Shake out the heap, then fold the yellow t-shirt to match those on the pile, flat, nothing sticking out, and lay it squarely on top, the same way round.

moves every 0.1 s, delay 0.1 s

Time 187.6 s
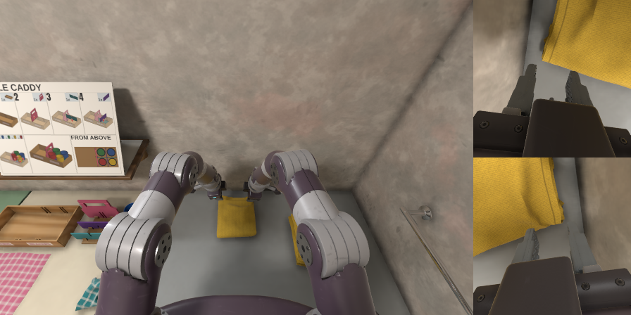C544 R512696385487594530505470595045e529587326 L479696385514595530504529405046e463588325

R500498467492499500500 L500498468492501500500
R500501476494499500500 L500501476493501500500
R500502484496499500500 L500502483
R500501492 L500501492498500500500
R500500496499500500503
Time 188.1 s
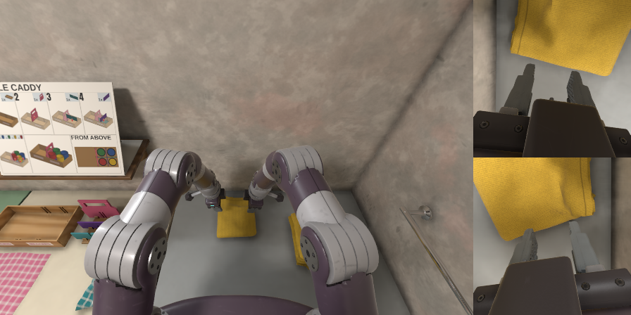C544 R512697375487597522503479598045e529584324 L479697375514597521503521402046e463584322

hold
hold
L500499498
hold
hold
hold
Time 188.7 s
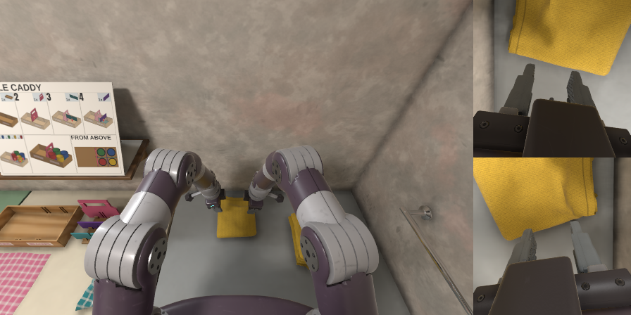C544 R511697374487597521503479598048e529584324 L479697374514597521503520402046e463584322

R500501493501500500497 L501501493
R500503486 L501503486501500500500
R500506478502500500500 L501506479502500500500
R499509473502500500497 L501509474503500500497
R500512473502500500500 L501512472503500501500
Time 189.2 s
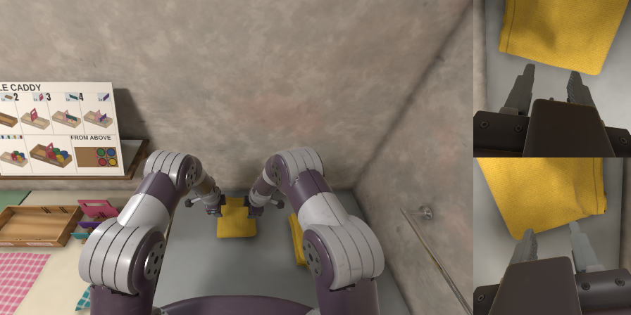C544 R511699366486596523503477597042e528583320 L480699367514596523503523403043e464584318

R500515475502501500500 L501515474
R501518478 L500518476501500500500
R501520480501500500500 L500520478501500500497
R500517485 L500518482501500500500
R500513489501500500497 L500513487
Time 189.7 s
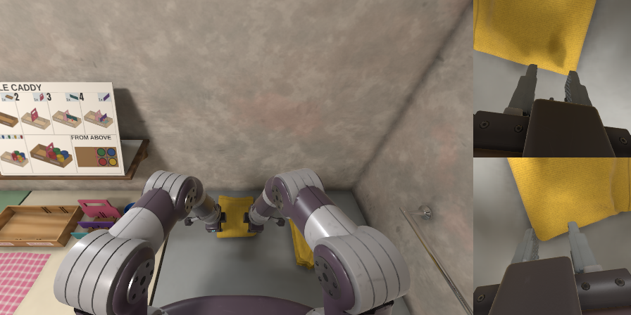C544 R511709357487596526504474597042e529592311 L480709355513596525503525403040e464592310

R500507494 L500506494
hold
hold
hold
hold
hold
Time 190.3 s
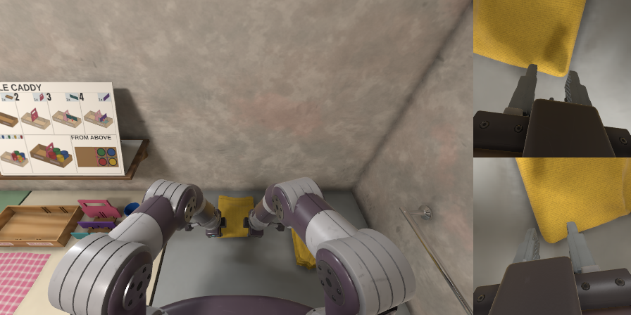C544 R511711355487596526504474596039e529594310 L480711354513596526503525403040e464594308

R501505499 L501505497
R501510499 L503510496501500499500
R501512498499500501500 L503512497
R500511499 L502511498
R500512499 L501512498500499499500
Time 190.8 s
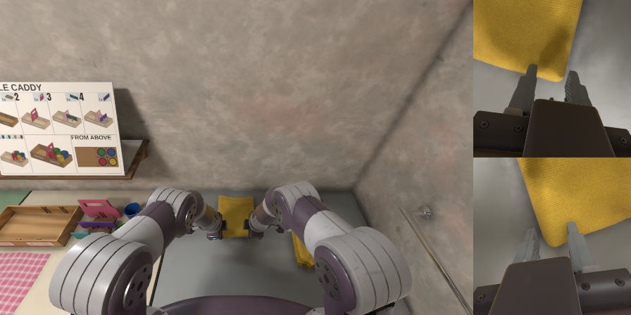C544 R511716355486596525504475597039e529599310 L481716353514595526503526404040e464599307

R500512500 L500513499
R500512500 L500512500500500500500
R500511500 L500511501
R500507500 L500506501
hold
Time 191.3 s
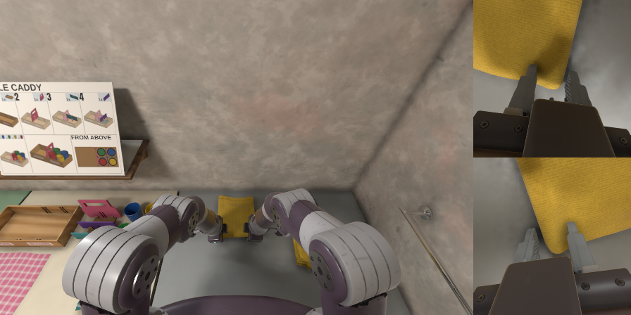C544 R511722355486596525504475597039e529605310 L481722353514596526504526403040e464605307

hold
L500499499
hold
R500500499 L500501499
R500501500 L501501500
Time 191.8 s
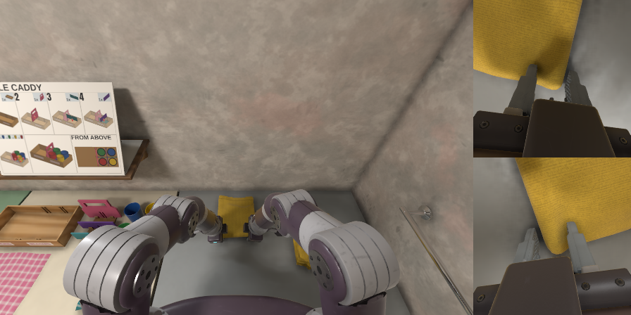C544 R511722356486596525504475597039e529605310 L481722353514595526504526403040e464605307

R500501500 L501501500
R500502500 L500501500
L500502500
R500501500 L500502500
L500503500
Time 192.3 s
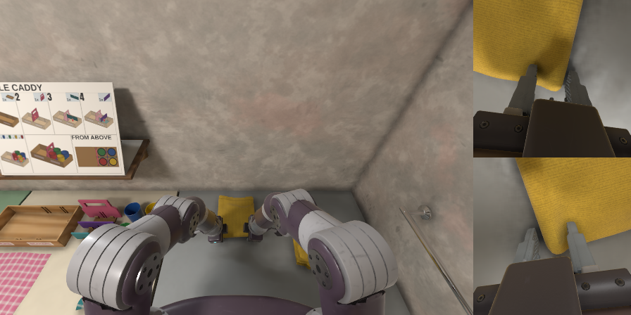C544 R511722356486596525504475597039e529605312 L481723354514596526504526403040e464606308

R500501500500500500494 L500502500500500500493
R500501501 L500502501
R500501503501500500489 L500501502501500500487
R500500503 L501500504
R500499502500500500492 L500499503501500500493
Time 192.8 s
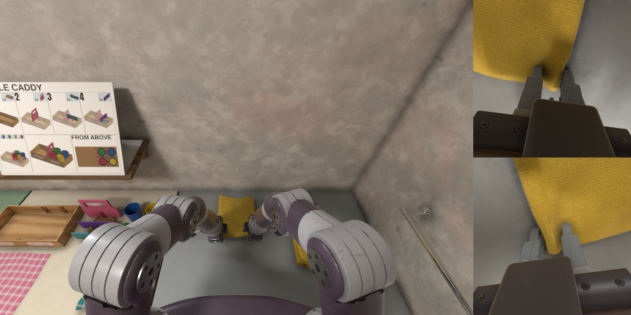C544 R511722357486596526504475597027e529606311 L481723354514596526504526403027e464606309

R500500502 L500499503
R500500502500500500493 L500499502500500500493
R500499502 L500500502
R500500502500500500495 L500501502500500500495
R500500503 L500501503
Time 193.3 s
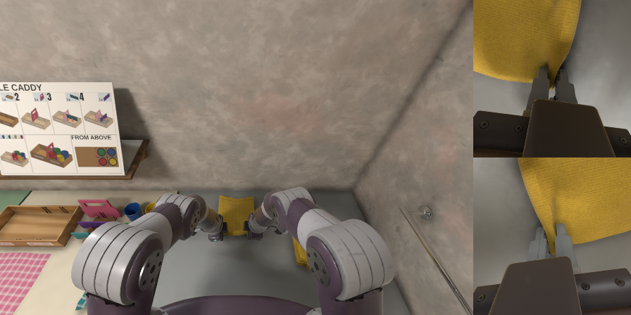C544 R511722358486596526504475597010e529605313 L481723356514595526504526403008e464607310

R500501502500500500495 L500501503
R500501502500500500495 L500500502
R500501502 L500500502
hold
L500501500
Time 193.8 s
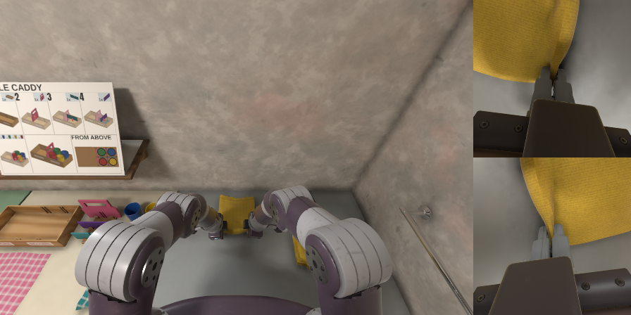C544 R511722359486596525504475597007e529605314 L481723358514595526504526403008e465607311

hold
hold
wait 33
R500497499 L500496500499500500500
R500493499499500500500 L500491500498500500500
R500487498497500500500 L500484499497500500500
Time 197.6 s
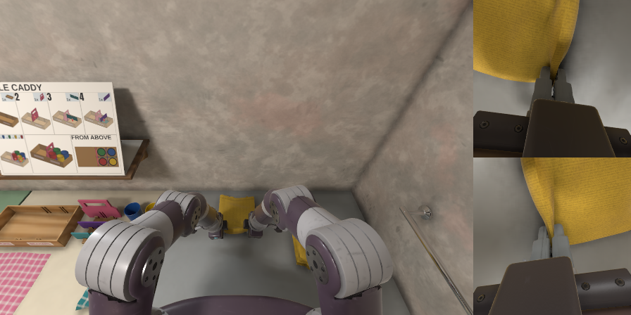C544 R511721359486596525504475597007e529604314 L481722358514596525504525403008e465605312

R500483498496499500500 L500479498496501500500
R500480498496499500500 L500477498496501500500
R500479497496499500500 L500477497496501500500
R500478497496500500500 L500477497496501500500
R500478497496500500500 L500477497495501500500
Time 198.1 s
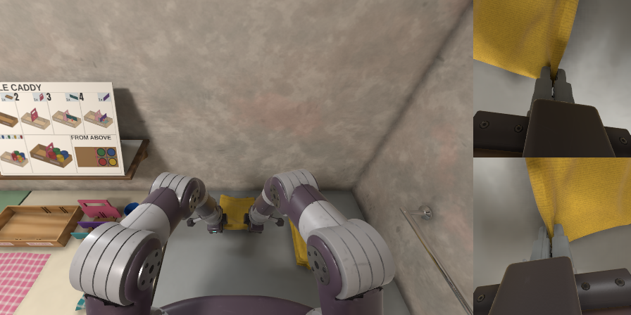C544 R511711358486597518503482598007e529593317 L481710357515597518502518402008e465593315

R500478496495499500500 L500477496495500500500
R500478495495499500500 L500478496496500500500
R500481496496500500500 L500482496497501500500
R500486497497500500500 L500487497497501500500
R500492498
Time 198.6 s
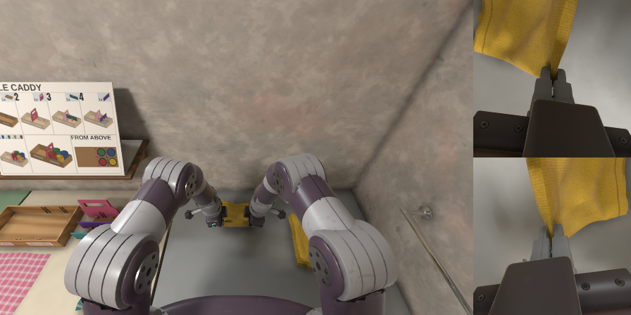C544 R511701357485598511502489599007e529583318 L481700355515598511501511401008e464583315

hold
hold
L500499499
hold
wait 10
R500495498 L500494498499500500497
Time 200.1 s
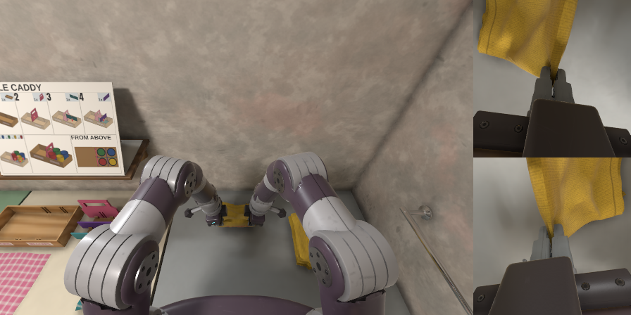C544 R511700357485598510502490599007e529583318 L481700355515598511501511401008e464583315

R500489497499499500500 L500488497
R500482495498499500500 L500482496499500500500
R500478493 L500478495498500500500
R500477492498500500500 L500477493
R500477491497500500500 L500477492498500500500
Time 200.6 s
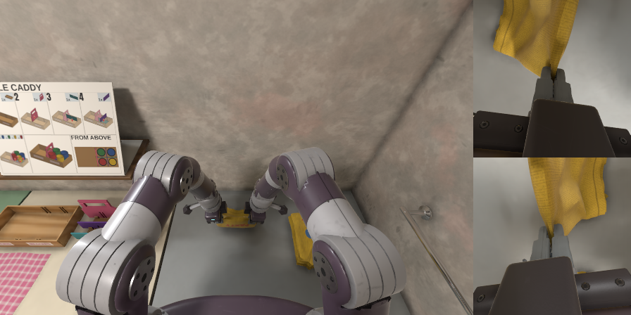C544 R511691354485599508501492600007e530576314 L481691354515599508502508400006e464576312

R500478491 L500477492497501500500
R500478491498499500500 L500478491
R500479489 L500479490498500500500
R501479488499500499500 L501479488499500499500
R501479486499500499500 L502479486
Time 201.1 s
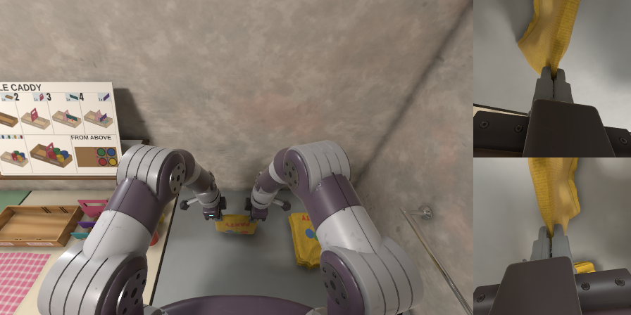C544 R512680349486599505501495600007e531567307 L481680349515599505501505400006e462567305

R501480485 L502480485499500499500
R501482484498500499500 L502481485498500499500
R502483483 L502483484
R503484482499500499500 L502484483499501499500
R503485481500499499500 L503485482
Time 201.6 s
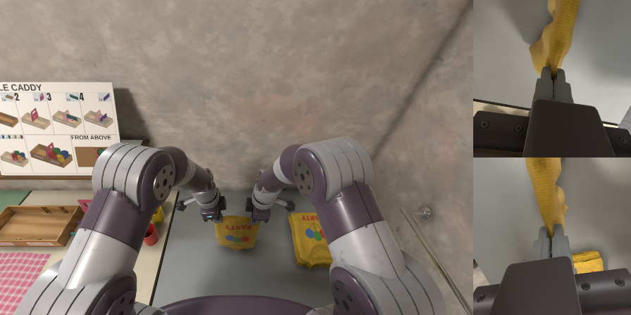C544 R513671341487599504501496600007e533559299 L483670341517598504500504400006e461560297

R503486480500499498500 L504486480500500499500
R504487480 L504488479
R504490483499500499500 L503490482499500499500
R503494487 L502493487499500499500
R501497493 L502497493
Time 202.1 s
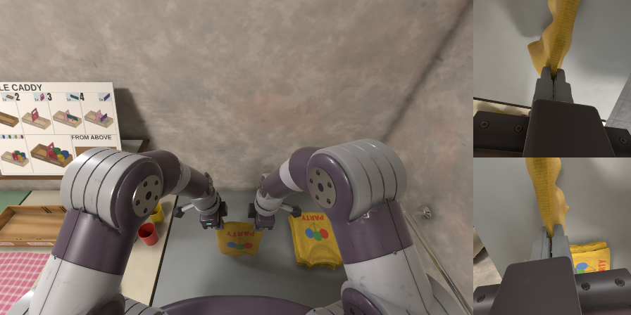C544 R514665333489599504500496600007e534553291 L484665333518598504501504400006e460555289

L501499498
hold
hold
hold
hold
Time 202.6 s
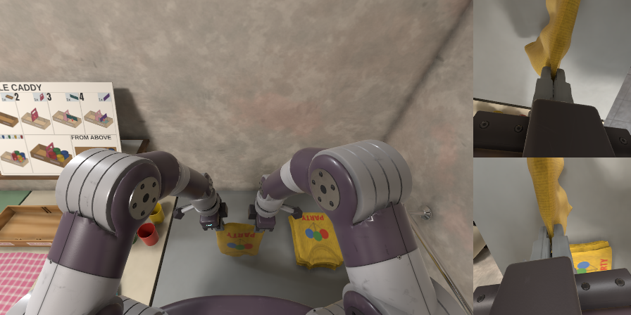C544 R514665332489599503500497600007e534553290 L484665332519598503501503400006e460554288

hold
hold
hold
hold
hold
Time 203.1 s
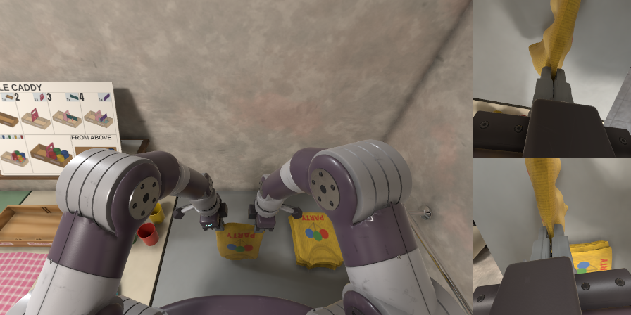C544 R514665332489599503500497600007e534553290 L484665332519598503501503400006e460554288

hold
hold
hold
hold
hold
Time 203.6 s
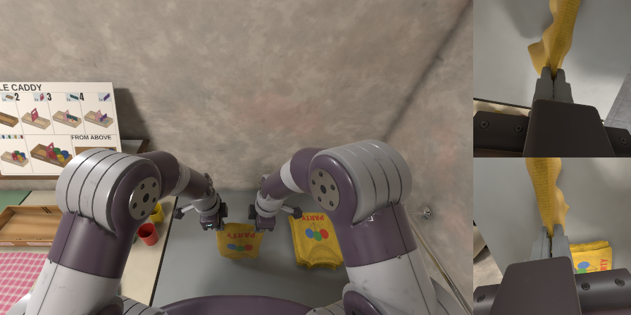C544 R514665332489599503500497600007e534553290 L484665332519598503501503400006e460554288

hold
hold
hold
hold
hold
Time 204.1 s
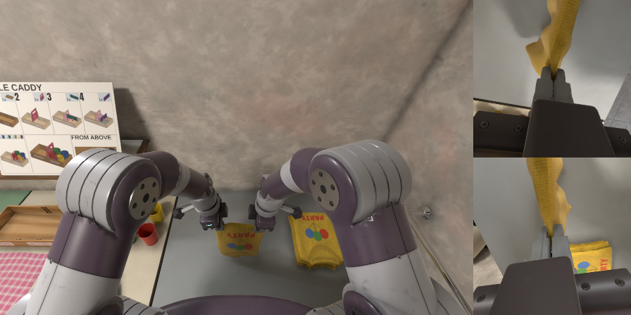C544 R514665332489599503500497600007e534553290 L484665332519598503501503400006e460554288

hold
hold
R503496496 L502496496500500499500
R505492493500500499500 L505492492
R509488489499501498500 L509489488499500498500
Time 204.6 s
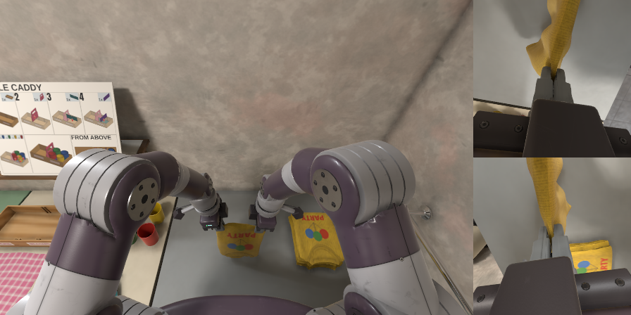C544 R516664331490599503500497600007e535552288 L485663331519598504501504400006e460554286

R511487486499501498500e503495491 L512487486e501491491
R513487486499500498500 L514487486499501498500
R514488486499500498500 L515489486499501498500
R515491486499500498500 L515491486499500497500
R516492486499500498500 L515491487499500497500
